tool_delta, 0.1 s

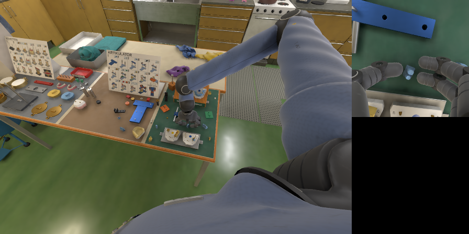R 80 770 535, 10 98 19, 99 -8 -8, 24, tips 0 -24 159, 15 23 160, -15 23 160. Base. Head -20 52. Camera 784, 0 79 61, 100 0 0

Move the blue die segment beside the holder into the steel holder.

R499500507500501501499t500500500i500500500m500500500 B500500500
